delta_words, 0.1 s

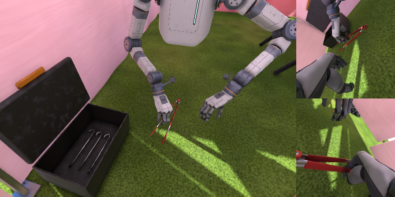R 91 661 575, -6 99 -9, 48 -5 -88, 0, tips 13 41 123, 21 48 125, 4 59 124, -12 67 121, -28 51 109. L 310 603 544, 2 97 -26, 100 1 9, 57, tips 15 -10 124, 21 -83 125, 4 -83 126, -12 -83 122, -28 -85 109. Camera 760, 1 67 74, 100 -1 0

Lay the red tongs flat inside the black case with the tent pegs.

R right 3 down 6 away 2 cw 9 tipright 1t503510497i499492497m500501500r500500500l500501500 L close 1t500500500i500500500m500500500r500500500l500500500
